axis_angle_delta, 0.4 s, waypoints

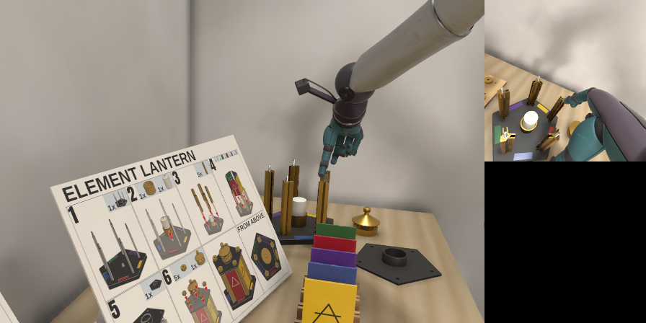R 450 -195 983, 21 -5 -98, -12 -99 2, 96, tips 15 -12 123, 24 104 125, 6 106 125, -10 40 66, -22 39 59. Base. Camera 432 821 1255, 20 -94 -26, -98 -21 3

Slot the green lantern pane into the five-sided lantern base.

position: -0.8 5.9 1.0; rotation: 0.05 0.96 0.26 7.0; gripper: 7.1; thumb: 0.0 1.9 0.1; index: 0.0 -1.2 0.0; middle: 0.0 -1.5 0.0; ring: 0.0 0.0 0.0; little: 0.0 0.0 0.0
